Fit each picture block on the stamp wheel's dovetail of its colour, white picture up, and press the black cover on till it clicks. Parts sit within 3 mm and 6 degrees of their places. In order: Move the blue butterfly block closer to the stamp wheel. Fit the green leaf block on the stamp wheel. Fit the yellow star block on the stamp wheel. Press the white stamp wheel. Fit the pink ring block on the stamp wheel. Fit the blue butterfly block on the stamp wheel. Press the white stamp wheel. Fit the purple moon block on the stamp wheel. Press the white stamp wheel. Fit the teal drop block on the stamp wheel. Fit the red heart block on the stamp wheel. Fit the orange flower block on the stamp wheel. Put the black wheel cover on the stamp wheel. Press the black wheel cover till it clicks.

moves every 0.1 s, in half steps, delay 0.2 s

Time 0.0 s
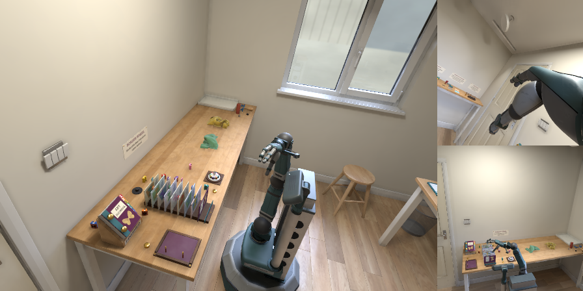C533 R559637431454554429462416461096t515488623i521606624m504606625e608717505

hold
R500498500
R500492500e500492500
R500484500e500482502
R500476500e502474502
R500468500e500468502
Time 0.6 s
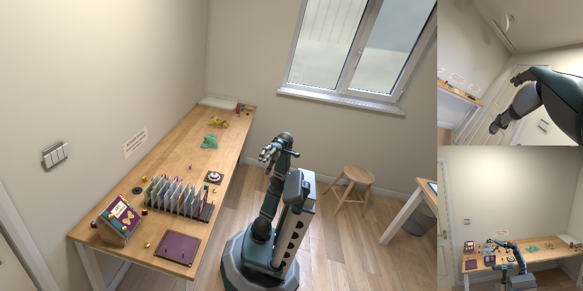C533 R559635431454554429462416461096t515488623i521606624m504606625e608716505

R500462500e500462500
R500454500e494458493
R500448500e488454484
R500452500e492456490
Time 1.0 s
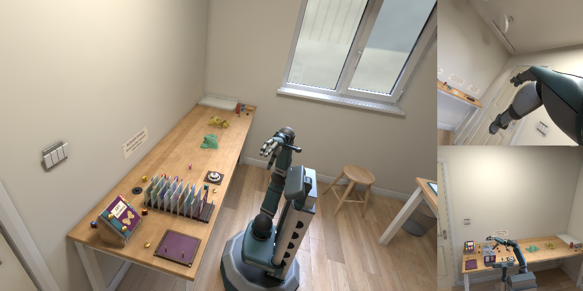C533 R559627431454554429462416461096t515488623i521606624m504606625e607708504

R500458500e500458498
R500460500e502460502
R500460500e500460502
R500458502e500460498
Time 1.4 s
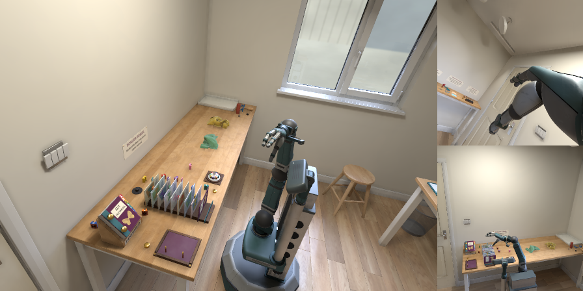C533 R559616431454554429462416461096t515488623i521606624m504606625e606698503

R500460500e500460502
R500460500e500458500
R500460500e500460502
R500458500e498458498
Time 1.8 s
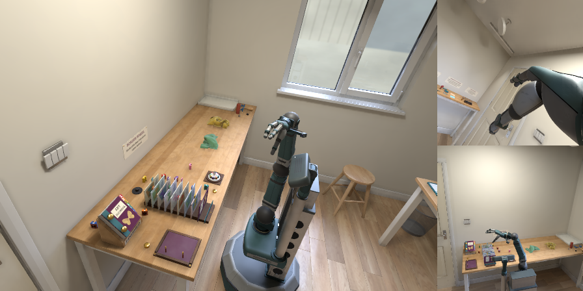C533 R559608431454554429462416461096t515488623i521606624m504606625e606689503

R500458500e500460500
R500460500e503460503
R500458500e500458500
R500458500e500458502
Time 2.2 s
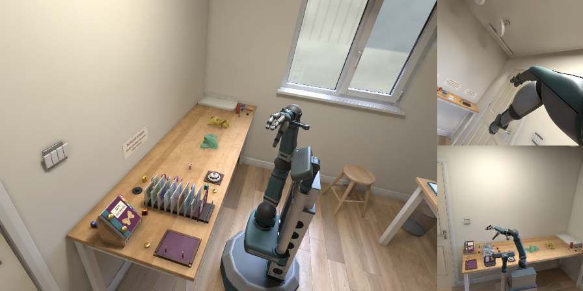C533 R559599431454554429462416461096t515488623i521606624m504606625e606680503

R500458500e500458500
R500458502e500460502
R500458500e500458500
R500460500e503460503
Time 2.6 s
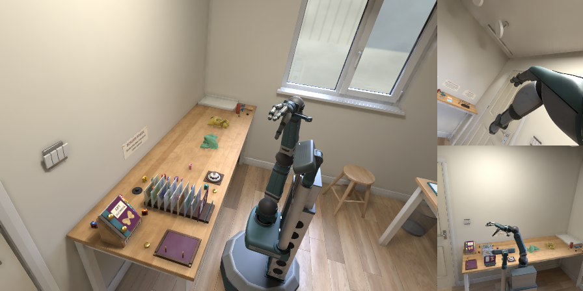C533 R559590431454554429462416461096t515488623i521606624m504606625e606671503

R500460500e502460502
R500458500e500460500
R500458500e500458500
R500458500e500458500
